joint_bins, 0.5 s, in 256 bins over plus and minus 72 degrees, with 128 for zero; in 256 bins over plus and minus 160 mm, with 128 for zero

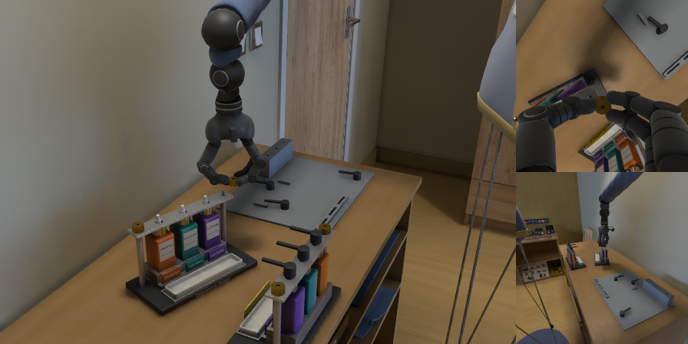R joints 92 39 -114 107 -69 -3 -34, 697 -212 191, -4 0 -100, -98 -19 3, 14, tips 0 -20 158, 15 15 160, -15 17 160. Torso joints 883. Base. Camera 705 1090 841, -5 -90 -43, -100 5 1

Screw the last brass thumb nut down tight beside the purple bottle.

127 123 128 123 128 129 118 0 128 128 128 128 128 128 128 128 128 128 128 128 128
